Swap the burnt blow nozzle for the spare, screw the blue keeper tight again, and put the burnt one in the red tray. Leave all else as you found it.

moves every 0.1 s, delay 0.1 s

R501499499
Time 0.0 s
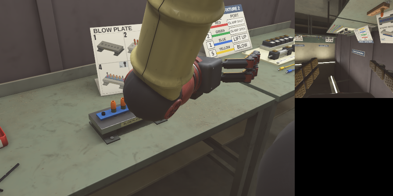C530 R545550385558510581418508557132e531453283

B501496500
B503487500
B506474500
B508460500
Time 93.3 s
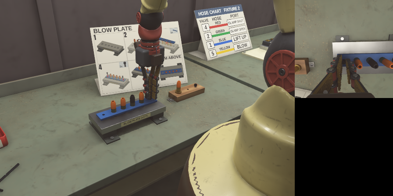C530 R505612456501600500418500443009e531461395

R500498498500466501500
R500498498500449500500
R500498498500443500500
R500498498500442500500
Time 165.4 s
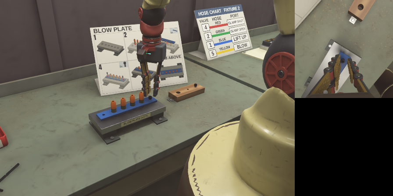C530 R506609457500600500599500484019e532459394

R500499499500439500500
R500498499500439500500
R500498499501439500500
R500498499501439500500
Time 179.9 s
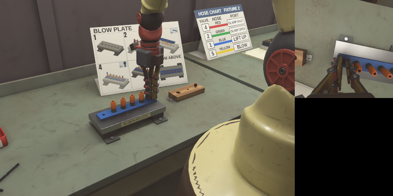C530 R505613456500600500423500437008e531461396

R500498498500508500500
hold
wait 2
R500498498500500500514
R500498498500500500511
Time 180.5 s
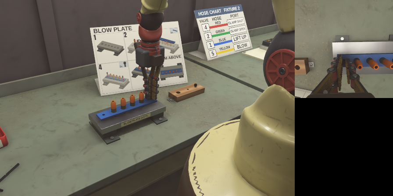C530 R505613456500600500418500442008e531461396

hold
hold
hold
hold
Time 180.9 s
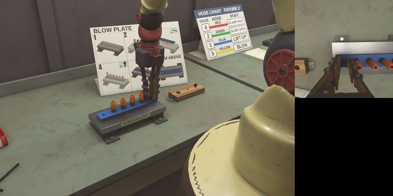C530 R505613456500600500418500442019e530461396

R501496499500487500500
R501491499500464500500
R501489499500446500500
R503491500500439500500
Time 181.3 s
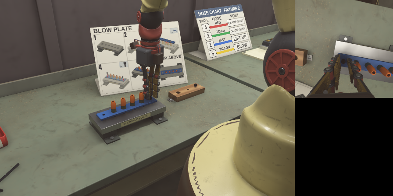C530 R505610456500600500449500414019e531459395

R504496500500439500500
R503498501500439500500
R501498500500439500500
R500498499500439499500
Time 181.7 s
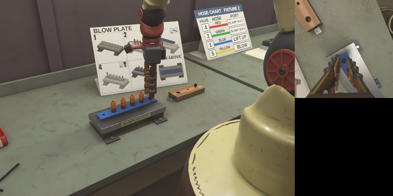C530 R506610457500600500533500405019e532459395

R501498498500439499500
R501498498500439500500
R501498499500439500500
R501498500500439500500
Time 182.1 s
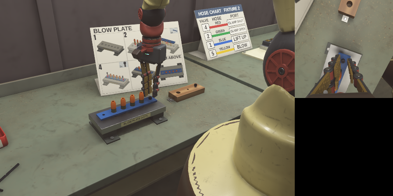C530 R506609457500600500593500463019e532459395

R500499499500439500500
R500499499500439500500
R500499499500439499500
R500498499501439499500
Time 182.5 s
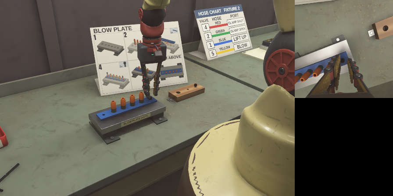C530 R506610457500600500589500546019e532459395

R500498499500439500500
R500498498500439500500
R500498499500439500500
R500498498500439500500
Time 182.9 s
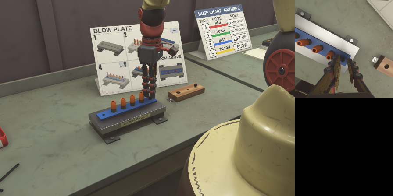C530 R506610457500600500523500597019e532459395

R500498499500439500500
R500498499501439500500
R500498499501439500500
R500498498500439499500
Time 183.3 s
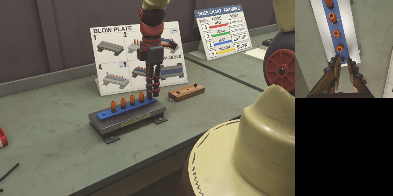C530 R506610457500600500441500581019e532459395

R499499497500439499500
R498501496500439500500
R498503496500444500500
R499506497500453500500
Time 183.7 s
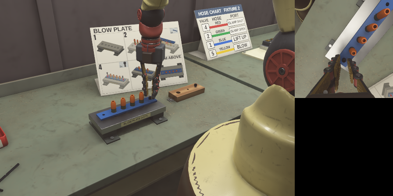C530 R505611456500600500401500510019e531459395

R499506498500468500500
R500503498500484500500
R500499499
hold
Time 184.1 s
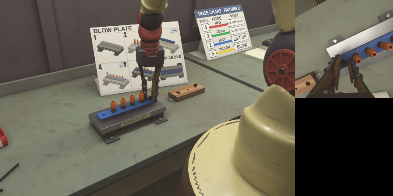C530 R505613456500600499402500480019e530461396

hold
R500498499501501500481
hold
R500498498500500500500
R501498498
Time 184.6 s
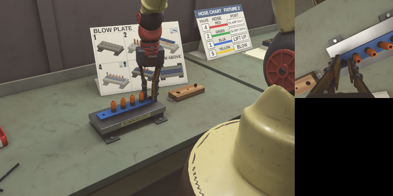C530 R505613456500600500402500481017e530461396

hold
hold
hold
hold
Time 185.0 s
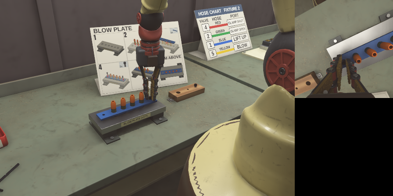C530 R505613456500600500402500481010e530461396

hold
hold
R500498499500512501500
R500498499500535501500
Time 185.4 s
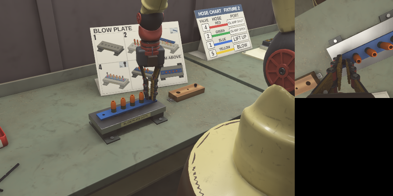C530 R505613456500600500402500482010e531461396

R500498499500552500500
R500498499500558500500
R500498498500559500500
R500498498500560500500
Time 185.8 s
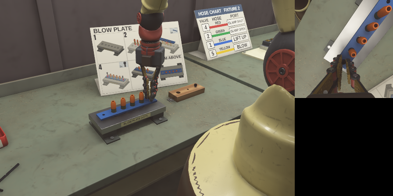C530 R505613457500600500414500550009e531461396

R501498498500560500500
R501498498500559500500
R501498498500559501500
R501498498500559501500
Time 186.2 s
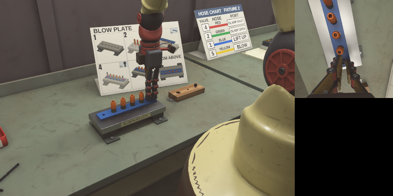C530 R505613457500600500480500598009e531461396

R501498497500560500500
R500498497500560500500
R500498497500559500500
R500498497500559501500
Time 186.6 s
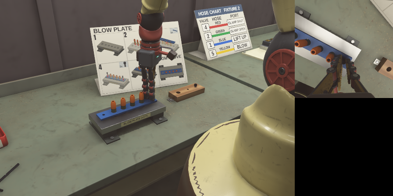C530 R505613457500600500560499580009e531461396

R500498497500559501500
R500498497500560501500
R500498497500560501500
R500498497500559501500
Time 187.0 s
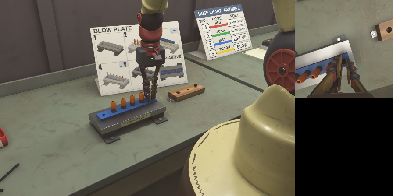C530 R506613457501600500600499509009e531461396

R499498497500559501500
R499498497500559501500
R499498497500559501500
R499498498500559501500
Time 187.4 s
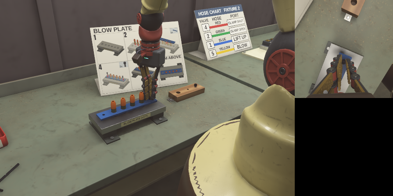C530 R505613456501600500574500433009e530461396

R499498498500560501500
R499498498500560501500
R499498498500559501500
R499498498500559501500
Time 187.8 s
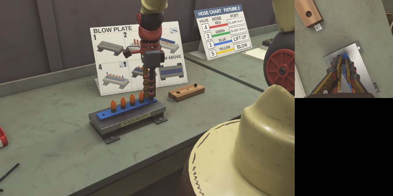C530 R505613456501600500499500400009e530461396

R499498498501559501500
R499498498501560501500
R500498498500547501500
R500498498500525500500
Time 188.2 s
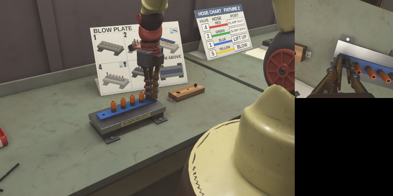C530 R505613456500600500426500433009e531461396

R500498498500507500500
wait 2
R500498498500500500515
R500498498500500500510
hold
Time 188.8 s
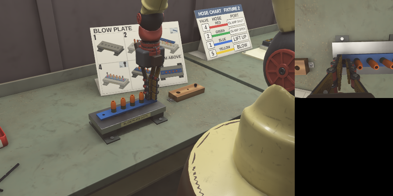C530 R505613456500600500418500443009e531461396

hold
hold
hold
R500496499500486500500
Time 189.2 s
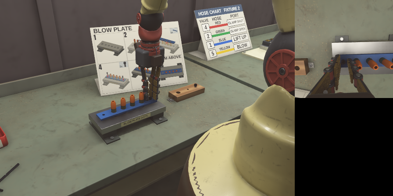C530 R505613456500600500418500443019e531461396

R500491499500463500500
R502489499500446500500
R504491500500439500500
R504496501500438500500
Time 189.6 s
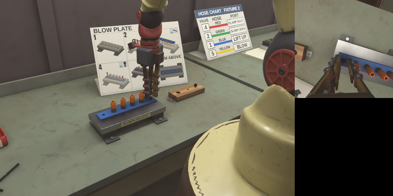C530 R505610456500600500459500409019e531459395

R502498501500439500500
R501499500500439500500
R501498498500439499500
R501498498500439499500
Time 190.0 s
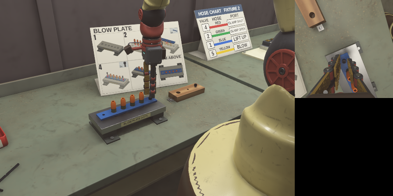C530 R506610457500600500543500410019e532459395

R501498498500439500500
R501498499500439500500
R501498500500439500500
R500498499500439500500
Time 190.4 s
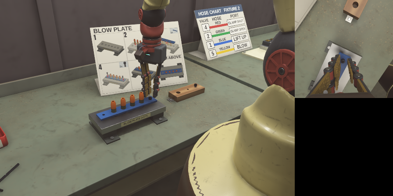C530 R506610457500600500596500473019e532459395

R500498499500439500500
R500498499500439500500
R500498499501439500500
R500499499501440500500
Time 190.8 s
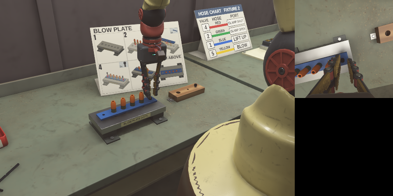C530 R506610457500600500583500556019e532459395

R500499498500439499500
R500498499500439499500
R500498499500439500500
R500498499500439500500
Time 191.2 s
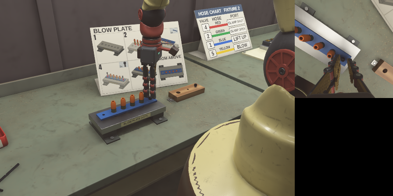C530 R506610457500600500512500599019e532459395

R500498498501439500500
R500498498501439500500
R500498498500439500500
R499499498500439499500
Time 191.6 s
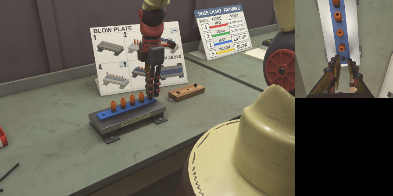C530 R506610457500600500433500574019e532459395

R497501497500439500500
R497503496500444500500
R499506497500453500500
R500506498501468500500
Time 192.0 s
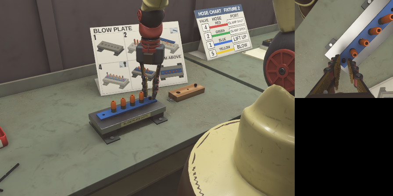C530 R505611456500600499400500502019e531460396

R500503498501484500500
hold
R501497499500500500500
R501498499
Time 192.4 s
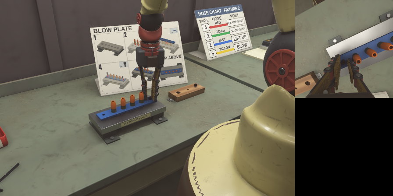C530 R505613456500600500402500481019e531461396

hold
hold
R500498498500500500480
hold
hold
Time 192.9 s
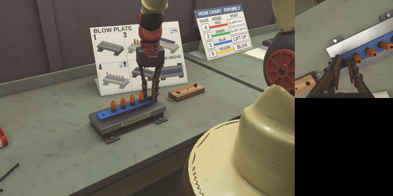C530 R505613456500600500402500481019e531461396

hold
hold
hold
hold
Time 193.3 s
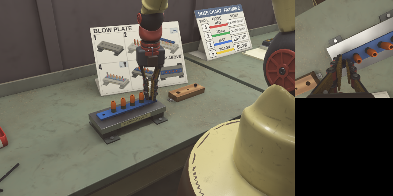C530 R505613456500600500402500481010e531461396

hold
hold
hold
R500498498500504500500
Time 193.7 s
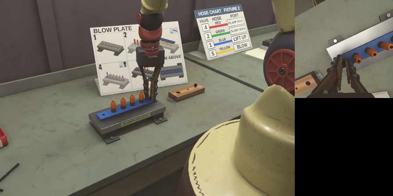C530 R505613456500600500402500481008e530461396

R500498498500523501500
R500498498500544501500
R500498498500556501500
R500498498500558500500
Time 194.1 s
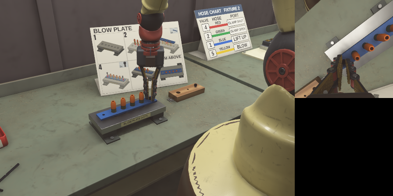C530 R505613457500600500402500521008e531461396

R500498498500558500500
R500498498500559501500
R500498498500559501500
R500498498500559501500
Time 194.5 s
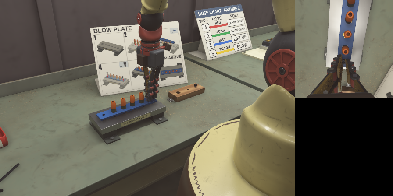C530 R505613457500600500448500586008e531461396

R500498498500559501500
R500498498500559501500
R500498497500559501500
R500498497500559501500
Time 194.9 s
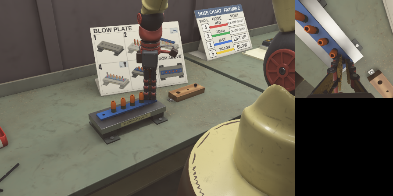C530 R505613457500600500527500596008e531461396

R500498497500559501500
R500498497500559501500
R500498497500558501500
R500498497500558501500
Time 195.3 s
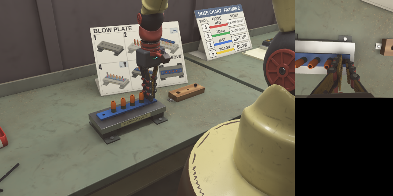C530 R505613457501600500589499545008e531461396

R500498497500559501500
R499498497500559501500
R499498497500559501500
R499498497500559501500
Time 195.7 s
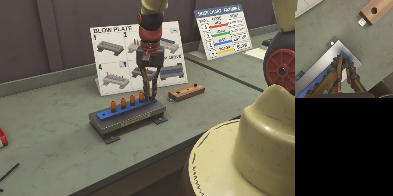C530 R505613456501600500594499466008e530461396

R499498498500559501500
R499498498500559501500
R499498498500559501500
R499498498500559501500
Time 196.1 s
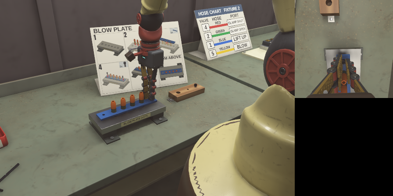C530 R505613456501600500539499408008e530461396

R499498498500559501500
R500499498501556501500
R500499498500538500500
R501499498500516500500
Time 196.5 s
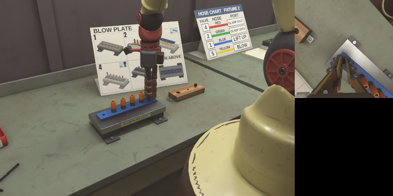C530 R505613457500600500464500407010e530461396

hold
hold
R501499497500501500515
R501499497500501500509
